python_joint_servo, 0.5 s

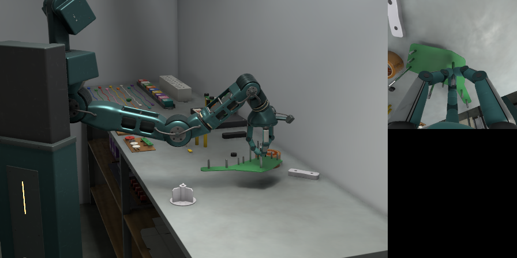R joints 65 69 62 25 -97 150, 380 -530 933, 0 0 -100, -91 41 0, 1, tips 0 -7 151, 9 5 151, -8 5 152. Torso joints 473. Base. Camera -1364 -1112 1526, 87 41 -27, 43 -90 0
arm.servo_j([1.132, 1.208, 1.075, 0.436, -1.698, 2.626])
arm.gripper.move(0.001)
arm.move_thumb(0.000, -0.007, 0.151)
arm.move_index(0.009, 0.005, 0.151)
arm.move_middle(-0.008, 0.005, 0.152)
torso.move(0.473)
base.move(0.000, 0.000, 0.000)

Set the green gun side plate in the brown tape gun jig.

arm.servo_j([1.129, 1.212, 1.069, 0.439, -1.699, 2.622])
arm.gripper.move(0.032)
arm.move_thumb(0.000, 0.017, 0.135)
arm.move_index(-0.024, -0.013, 0.121)
arm.move_middle(0.025, -0.012, 0.122)
base.move(-0.014, -0.001, 0.115)
